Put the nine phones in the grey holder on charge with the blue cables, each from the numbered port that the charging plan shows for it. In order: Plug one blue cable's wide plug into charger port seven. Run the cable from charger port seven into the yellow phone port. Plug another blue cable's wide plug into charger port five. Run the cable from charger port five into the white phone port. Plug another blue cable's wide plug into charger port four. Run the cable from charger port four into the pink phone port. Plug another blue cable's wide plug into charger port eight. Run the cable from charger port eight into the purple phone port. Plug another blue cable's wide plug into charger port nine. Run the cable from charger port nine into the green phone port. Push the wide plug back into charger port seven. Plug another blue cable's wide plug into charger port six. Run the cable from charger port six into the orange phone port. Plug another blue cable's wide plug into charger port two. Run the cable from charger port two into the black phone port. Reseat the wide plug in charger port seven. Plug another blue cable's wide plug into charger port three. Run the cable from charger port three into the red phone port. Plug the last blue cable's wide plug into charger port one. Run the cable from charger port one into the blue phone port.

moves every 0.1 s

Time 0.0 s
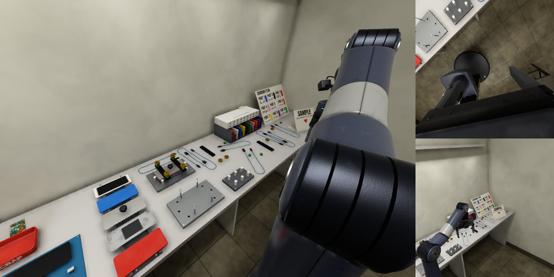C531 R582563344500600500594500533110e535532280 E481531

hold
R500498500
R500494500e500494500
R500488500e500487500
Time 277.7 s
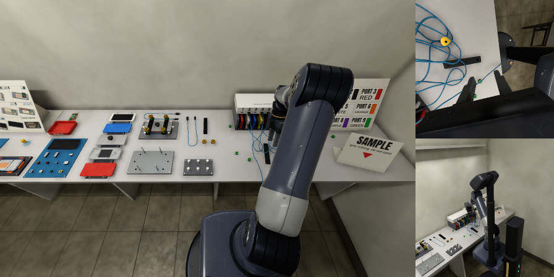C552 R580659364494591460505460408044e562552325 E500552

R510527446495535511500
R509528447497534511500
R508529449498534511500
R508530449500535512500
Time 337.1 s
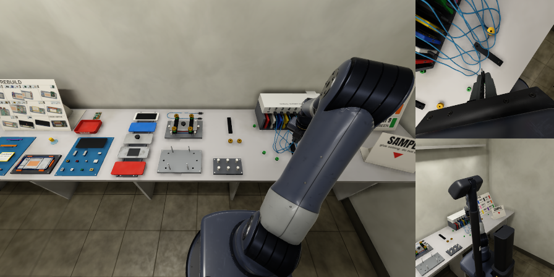C552 R608658374516598512577496436006e568544312 E500552

R480505547501459504500
R479511545499463503500
R482514543499469502500
R486515535499478501500
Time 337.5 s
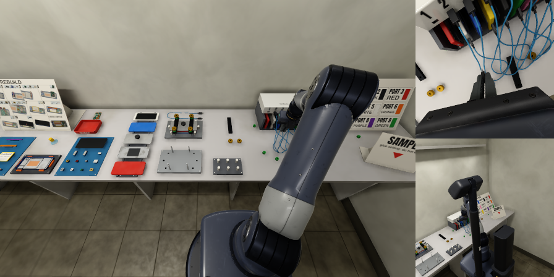C552 R599662394503599517599499486006e569553323 E500552

R490514527499485501500
R494511518500492500500
R498508510
R500503504
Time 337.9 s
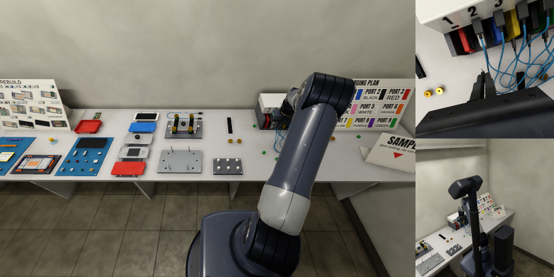C552 R596668403500599516600500500006e569560330 E500552

R500500501500500500500
hold
hold
hold
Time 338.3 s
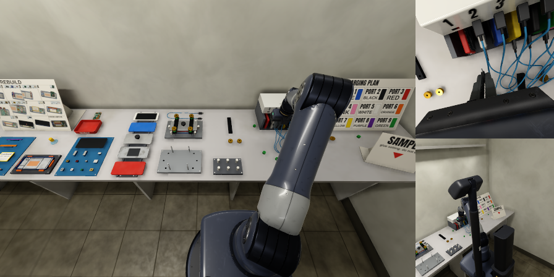C552 R596668403500599516600500500006e569561330 E500552

hold
R501499498
hold
hold
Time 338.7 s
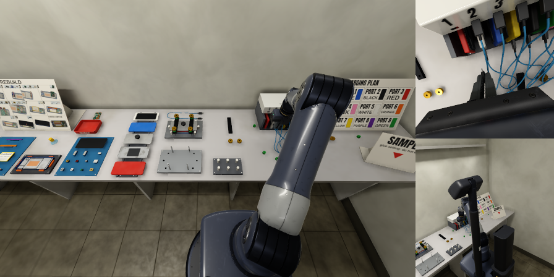C552 R597668403500599516600500500006e569561330 E500552

hold
R497500500
R493502502499500500500
R490507505
R489511508499500501500
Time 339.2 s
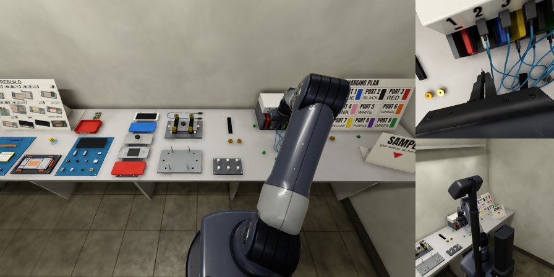C552 R594670404500599515600500500006e568562332 E500552

R491515509499500501500
R494518508
R497518508
R499515507
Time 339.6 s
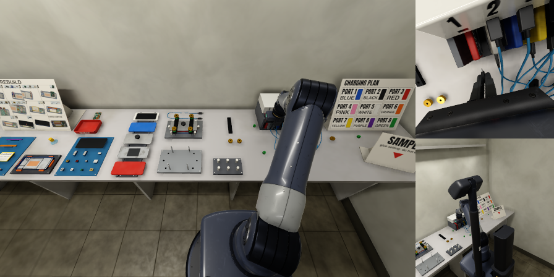C552 R591676408499599513600501500006e568568336 E500552

R499510507
R500506506
R500502506
R500500506
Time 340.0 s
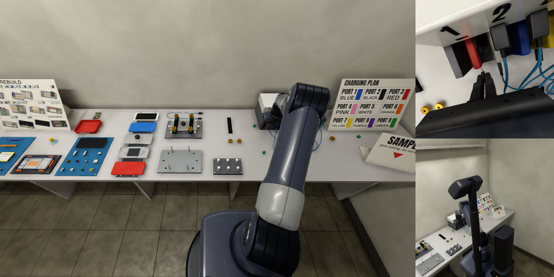C552 R591681411499599514600501500006e568572339 E500552

R500499506
R500499506
R500499506
R500499507
